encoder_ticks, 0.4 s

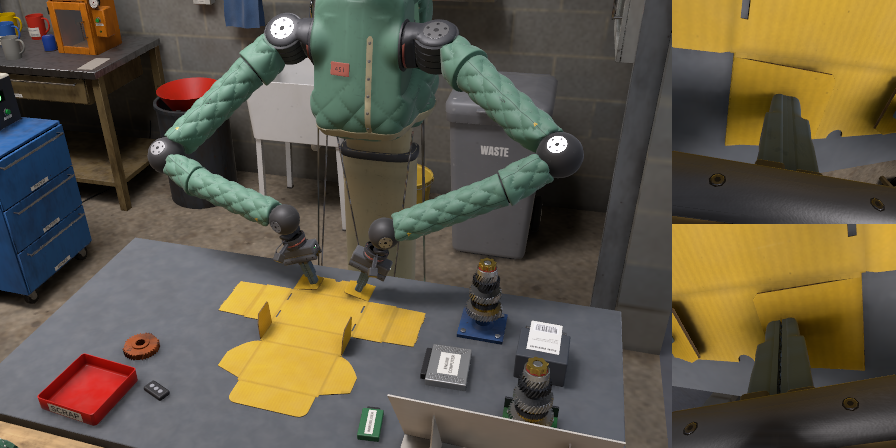R joints 48 39 -83 113 58 -64 73, 576 -11 845, 0 36 -93, -1 -93 -36, 0. L joints 66 50 -106 115 67 -47 69, 577 134 845, 0 -36 -93, -1 -93 36, 0. Torso joints 863. Base. Camera 2141 638 2032, -81 -29 -51, -32 95 -4
2592,2492,1101,3334,2706,1325,2878,0,2804,2619,843,3360,2814,1513,2829,0,863,0,0,2048

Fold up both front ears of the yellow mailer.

2599,2487,1096,3334,2704,1306,2886,5,2809,2614,842,3363,2803,1490,2844,0,863,0,0,2048
